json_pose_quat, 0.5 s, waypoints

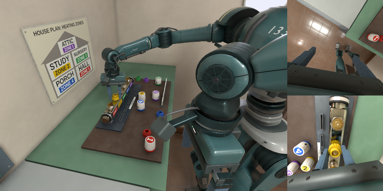R 587 -212 103, 0 0 -100, 100 3 0, 36. L 370 270 236, 0 0 -100, 0 -100 0, 110. Base. Camera 488 437 520, -6 -84 -54, -100 7 0
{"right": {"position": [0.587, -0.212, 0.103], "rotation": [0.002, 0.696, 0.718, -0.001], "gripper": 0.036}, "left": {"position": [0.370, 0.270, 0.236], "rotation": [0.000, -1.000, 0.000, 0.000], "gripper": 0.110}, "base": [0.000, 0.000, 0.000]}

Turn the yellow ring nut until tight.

{"right": {"position": [0.587, -0.211, 0.103], "rotation": [0.002, 0.699, 0.715, -0.001], "gripper": 0.049}}
